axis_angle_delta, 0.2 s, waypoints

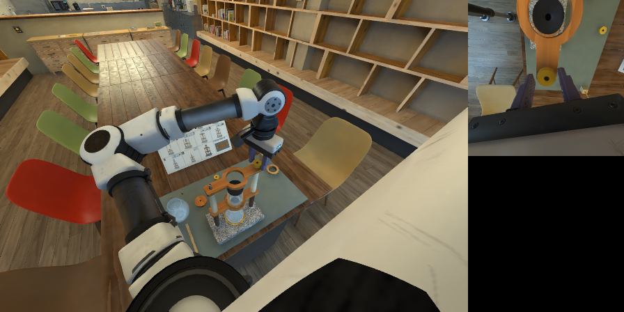R 498 -296 1066, 0 0 -100, 97 24 0, 39. Base. Head -32 46. Camera 238 -42 1466, 59 -37 -72, -53 -85 0

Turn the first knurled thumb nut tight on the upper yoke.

position: 0.0 0.0 0.0; rotation: 0.00 0.00 1.00 27.0
base: 0.0 0.0 0.0
